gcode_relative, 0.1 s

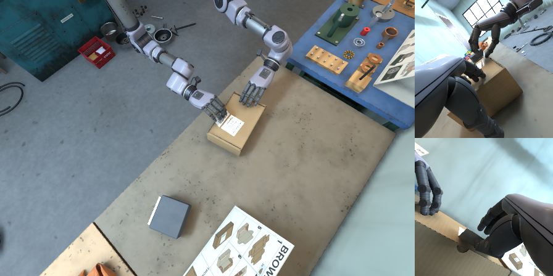R 605 -213 106, 77 8 -63, 63 6 78, 18, tips 15 30 124, 22 62 126, 5 64 125, -12 64 122, -32 64 110. L 623 -47 64, 4 -41 -91, -7 91 -41, 96, tips 15 12 123, 25 -101 125, 5 -105 126, -16 -106 122, -40 -102 103. Base. Camera 843 -496 802, -28 22 -93, 72 69 -5

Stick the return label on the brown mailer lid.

T1 G91 G1 X-0.5 Y0.7 Z-1.3 A0.0 B0.0 C0.0 S10.0
T1 M100 (thumb) 0.0 0.9 0.0
T1 M100 (index) -0.1 -1.3 0.0
T1 M100 (middle) 0.0 -1.1 0.0
T1 M100 (ring) 0.1 -1.1 0.0
T1 M100 (little) 0.3 -1.5 0.0
T2 G91 G1 X0.0 Y0.0 Z0.0 A0.0 B0.0 C0.0 S85.2
